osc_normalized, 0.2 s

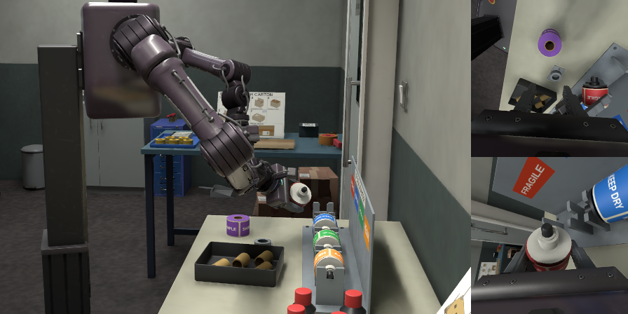R 530 17 133, 78 41 -47, -13 -63 -77, 67. L 389 105 206, 0 -34 -94, 100 0 0, 48. Base. Camera -73 -1640 614, 24 95 -20, 97 -25 0

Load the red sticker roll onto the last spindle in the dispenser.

[0.082, 0.016, 0.002, 0.154, 0.095, -0.135, -0.05, 0.000, 0.000, 0.000, 0.000, 0.000, 0.000, 0.13, 0.000, 0.000, 0.000]
